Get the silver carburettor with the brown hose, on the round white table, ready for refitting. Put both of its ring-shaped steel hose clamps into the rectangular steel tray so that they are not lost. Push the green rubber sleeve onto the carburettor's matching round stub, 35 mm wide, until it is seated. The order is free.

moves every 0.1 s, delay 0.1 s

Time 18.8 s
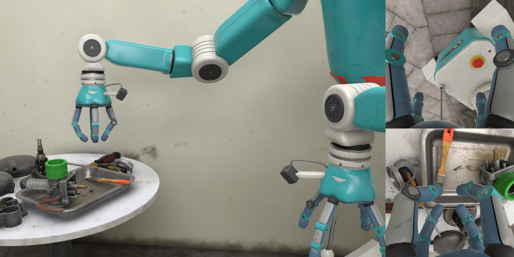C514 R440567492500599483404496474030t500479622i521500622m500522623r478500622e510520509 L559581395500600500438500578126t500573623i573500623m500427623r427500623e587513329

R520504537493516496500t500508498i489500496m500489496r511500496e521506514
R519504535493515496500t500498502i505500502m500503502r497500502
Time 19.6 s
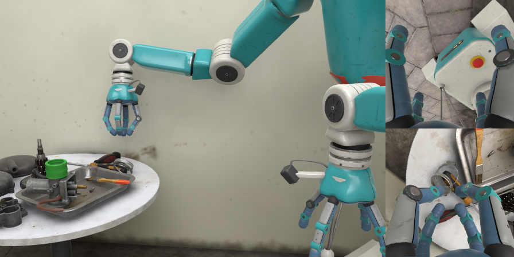C514 R452570514499595470400502508026t500480623i520500623m500520623r480500623e523523519 L559581395500600500438500578126t500573623i573500623m500427623r427500623e587513329

hold
R500500500
R500507497
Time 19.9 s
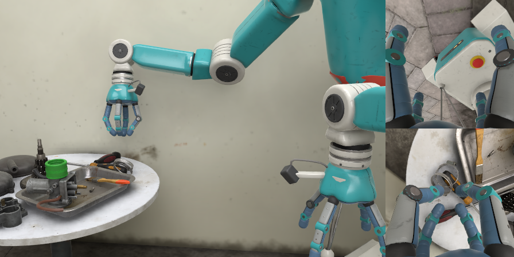C514 R452570514499595470400502508026t500480623i520500623m500520623r480500623e523523519 L559581395500600500438500578126t500573623i573500623m500427623r427500623e587513329

R500515495499501500500
R500522493
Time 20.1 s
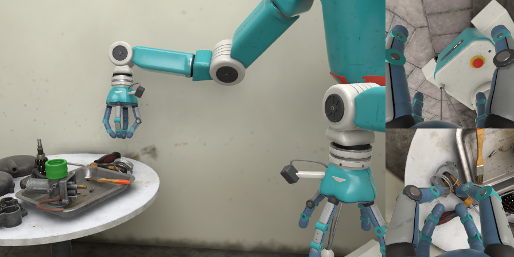C514 R452572513499595470400502508026t500480623i520500623m500520623r480500623e523523519 L559581395500600500438500578126t500573623i573500623m500427623r427500623e587513329

R500525492499501500500
R500522493
